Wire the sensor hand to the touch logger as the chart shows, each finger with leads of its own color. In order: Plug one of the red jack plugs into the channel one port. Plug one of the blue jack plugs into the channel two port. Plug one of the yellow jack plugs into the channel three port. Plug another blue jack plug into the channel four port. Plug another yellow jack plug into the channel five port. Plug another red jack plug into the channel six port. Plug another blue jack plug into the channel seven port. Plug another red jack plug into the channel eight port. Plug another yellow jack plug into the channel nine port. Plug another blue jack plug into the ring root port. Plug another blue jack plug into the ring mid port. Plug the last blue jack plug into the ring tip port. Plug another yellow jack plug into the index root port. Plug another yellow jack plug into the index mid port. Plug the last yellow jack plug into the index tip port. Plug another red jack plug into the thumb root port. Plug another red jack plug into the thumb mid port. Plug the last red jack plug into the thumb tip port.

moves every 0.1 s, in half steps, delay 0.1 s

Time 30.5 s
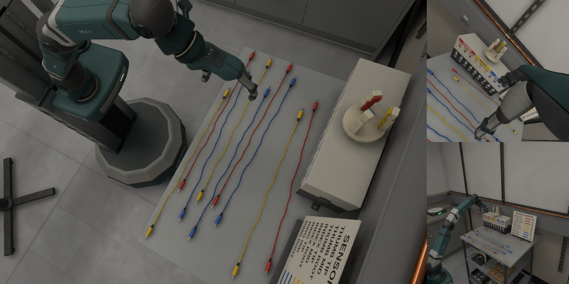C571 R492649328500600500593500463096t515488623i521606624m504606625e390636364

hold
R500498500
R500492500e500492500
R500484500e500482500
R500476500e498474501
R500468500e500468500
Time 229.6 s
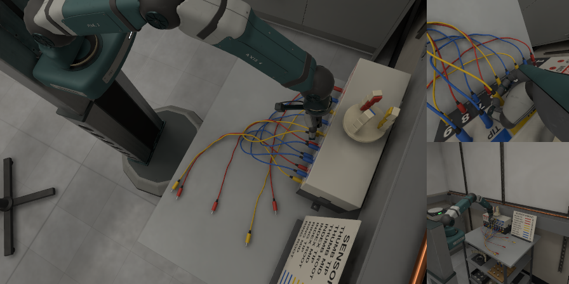C571 R549706314507576436529560575001t519535606i519558607m507545562e469599344

R511492502t500514493i503486490
Rt501516492i504484489
Rt500518490i503482487
hold
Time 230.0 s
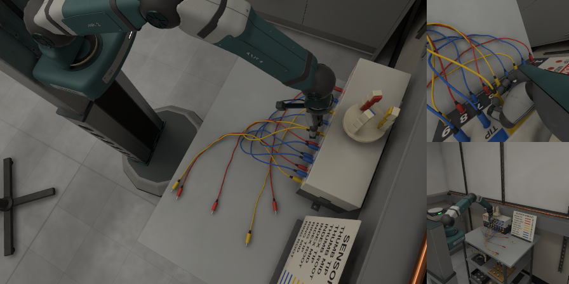C571 R549706315507576436529560575000t520536606i519558607m507545562e469599345

Rt500517490
hold
R498500501
R494500505500500500500
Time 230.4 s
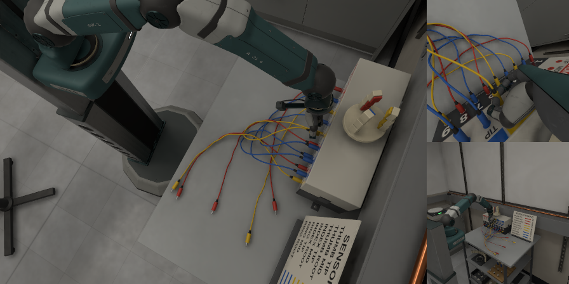C571 R549706315508576436529560575000t520536606i519558607m507545562e469599345

R492502506
Rt500513493i503485490
R498500501501500502500t499509495i502488492m500500499
Rt498506498i501491495
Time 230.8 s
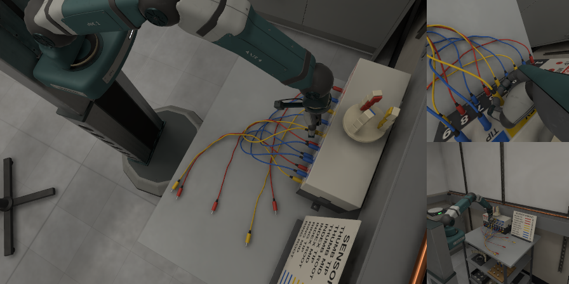C571 R548706315508576436529560575000t519536605i519558607m507545562e469598345

hold
hold
hold
hold
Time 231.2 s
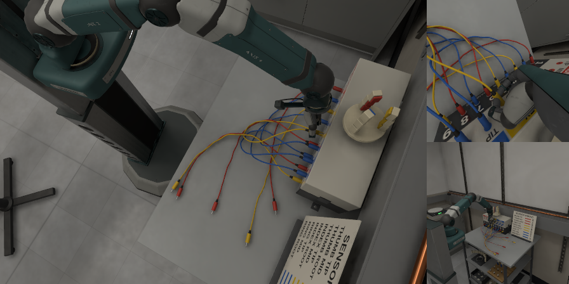C571 R548706315507577436528560575001t517535606i518558607m507545562e469598345

R497500502
R494500502
R493500497498504494500
R494500492499508488500
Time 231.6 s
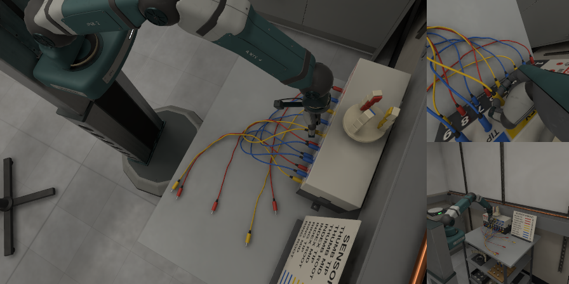C571 R548706316507577436529560575001t517535606i518558607m507545562e468597345

R499500491
R502500496500502497500
R506500498
R506500498
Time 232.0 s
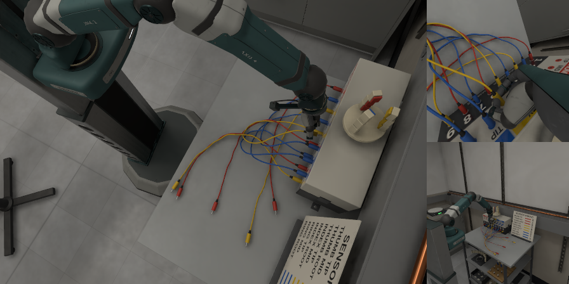C571 R548706314509576435534559573001t517535606i518558607m507545562e468596345

R506500495
R506500495
R507498500
R507496503
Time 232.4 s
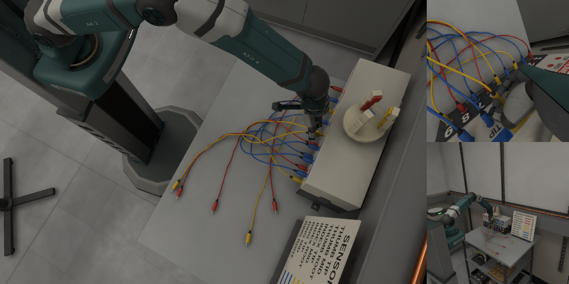C571 R549706314509576435534559573001t517535606i518557607m507545562e468597344

R507494503t500508496i502491493m500500501
R507494503t501511495i503489492
Rt501513494i503487491
Rt500515492i501486490
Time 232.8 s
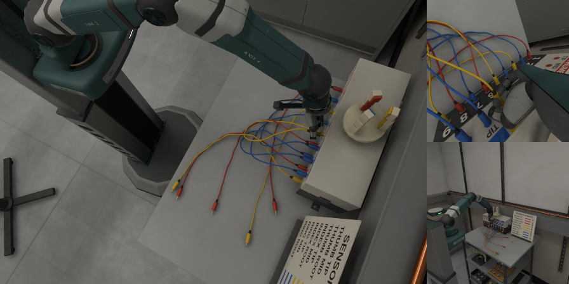C571 R550705314509576435535558573001t518535606i523557606m507545562e468597345

Rt500517491i499486490
R504498499500500500500t501519489i502483487
hold
hold
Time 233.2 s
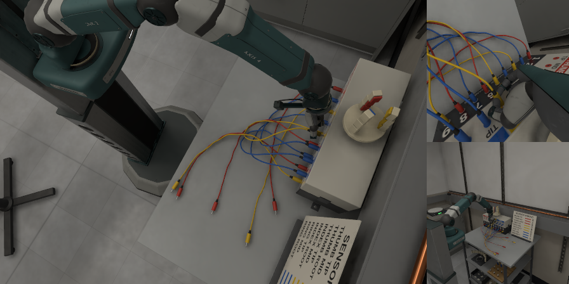C571 R550705314508576436534559573001t518535606i519557607m507545562e469598345

R508494497
R511494495
R514494492
R514494492
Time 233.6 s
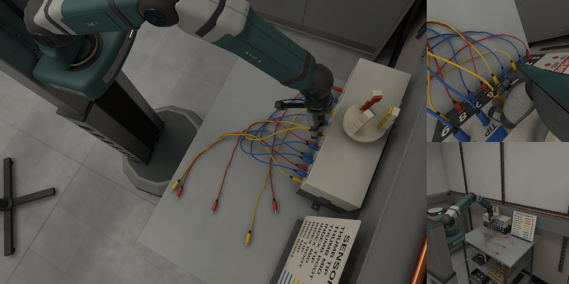C571 R551705314508576436534559573001t517535606i519557607m507545562e469598345

R515494489499502498500
R515494489
R516494491
R516494495
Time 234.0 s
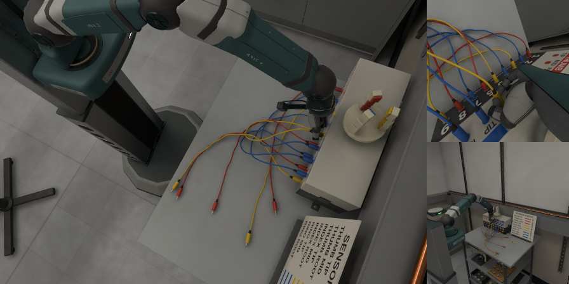C571 R551705313508576436534559573000t518536605i519558607m507545562e469600344

Rt501517491
hold
hold
hold
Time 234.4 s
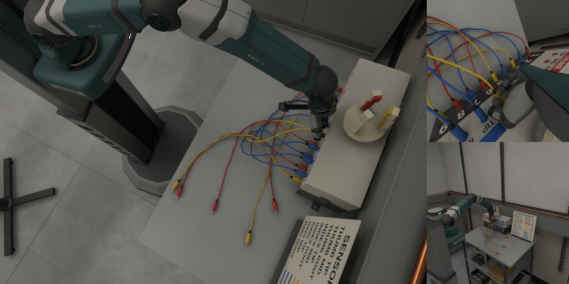C571 R552705313508576436535559573000t518536605i519558607m507545562e469600344

R506496498
R500498500500500500500
R498500501
R497500502t501513493i503486490
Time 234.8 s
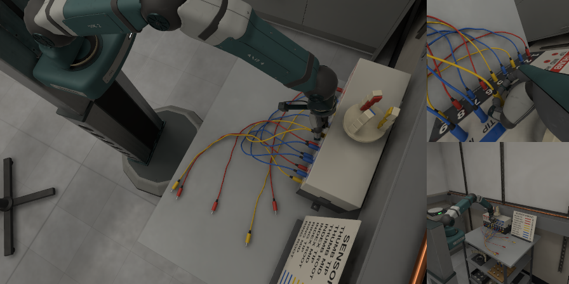C571 R552705313508576436535559573000t518536606i519558607m507545562e469600344

R497498502t500505498i501495497
Rt501499500i501501500
Rt501496501i501503500
R498500501t501495501i500504500
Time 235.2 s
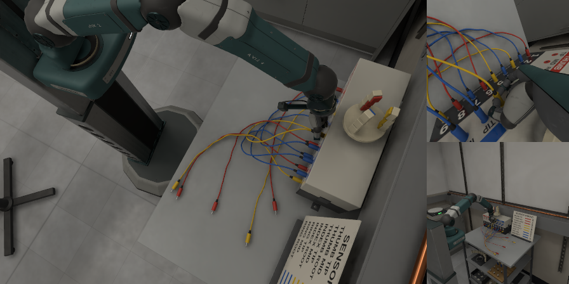C571 R552705313508576436535558573003t518535606i519559608m507545562e469599344

Rt500496501
R500500500t500499499i499503500m500499502
Rt499499499m500499506
R498498501i499502500
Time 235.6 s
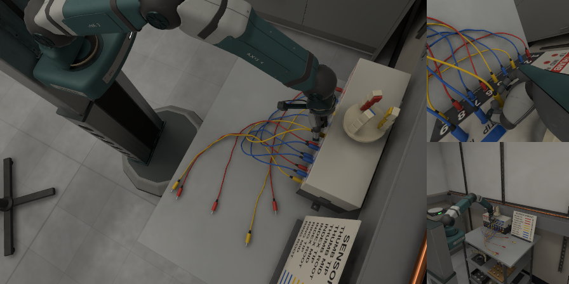C571 R552705313508576436535558573008t518531606i519563607m507545564e469599344

R491486511500498500500m500500506
R479474525500496500500m500500506
R457458536
R435448540500500497500m500500503
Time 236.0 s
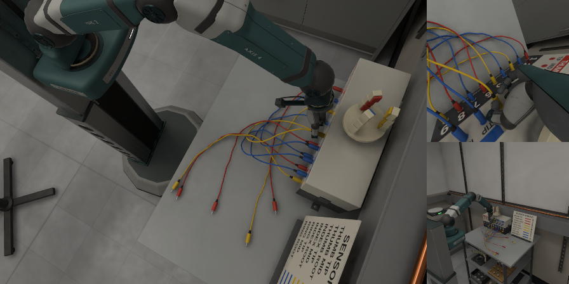C571 R548701317509576436533559574009t517530606i518564608m507544572e466590347

R416456527501508494500
R403474506503518490500
R401494486505528489500
R405508475505532489500
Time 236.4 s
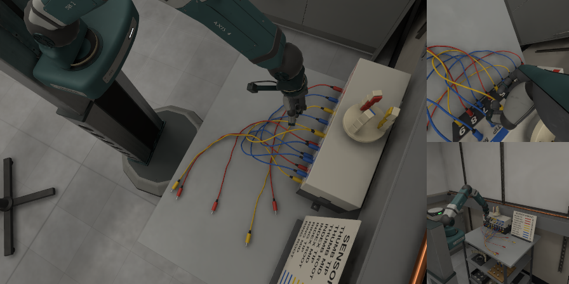C571 R533693321509576436541556572009t517530606i518565608m507544574e457576349

R410516469506534488500
R415518465505534486500
R420520464505534486500
R423522465505534486500
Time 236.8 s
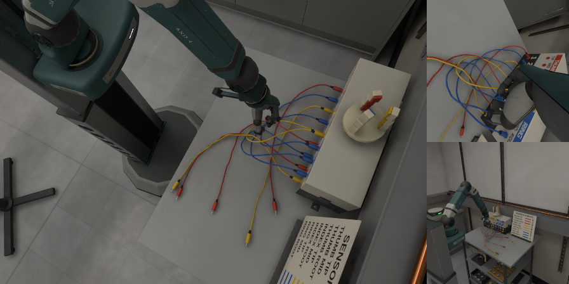C571 R511697314500578438565547559009t517530606i518565608m507544574e448567344

R423522465505534486500
R423520465505534486500
R424520464502534486500
R425520465502534486500
